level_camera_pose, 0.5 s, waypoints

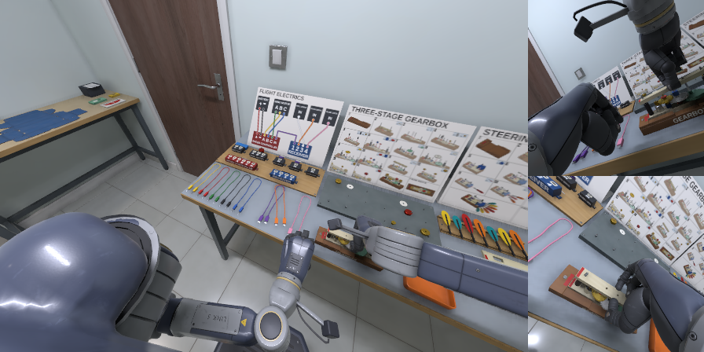R 271 515 242, 0 100 2, 45 -2 89, 8, tips 19 30 107, 18 61 108, 7 45 63, -10 43 56, -22 42 51. L 133 505 232, 39 65 66, -19 75 -63, 0, tips 21 -44 80, 18 -48 125, 6 -43 74, -10 -40 66, -22 -38 60. Base. Camera 573, 0 70 71, 100 0 0
R568629310500600502545498589008t500500500i500500500m500500500r500500500l500500500 L533626308539565566481575437000t500500500i500500500m500500500r500500500l500500500 B500500500

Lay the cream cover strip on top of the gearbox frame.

R568630310499600502545498589000t500502499i501493497 Lt501499501i499499501m500500501l500500501
